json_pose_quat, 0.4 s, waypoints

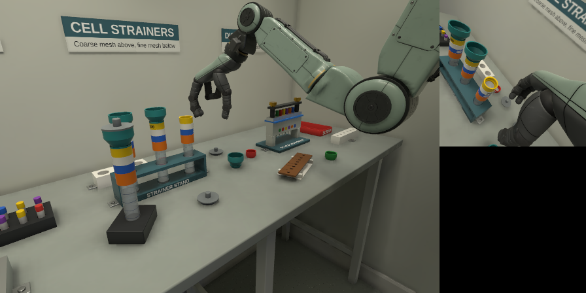R 511 326 184, 0 1 -100, 66 75 0, 70, tips 19 12 149, 31 100 150, 8 100 150, -13 48 79. Base. Camera -181 452 320, 92 -20 -33, -22 -98 -3
{"arm": {"position": [0.511, 0.326, 0.184], "rotation": [0.002, -0.351, -0.936, -0.003], "gripper": 0.070, "thumb": [0.019, 0.012, 0.149], "index": [0.031, 0.100, 0.150], "middle": [0.008, 0.100, 0.150], "ring": [-0.013, 0.048, 0.079]}, "base": [0.000, 0.000, 0.000]}

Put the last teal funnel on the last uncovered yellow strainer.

{"arm": {"position": [0.510, 0.256, 0.077], "rotation": [0.000, -0.398, -0.917, -0.001], "middle": [0.008, 0.101, 0.150]}}
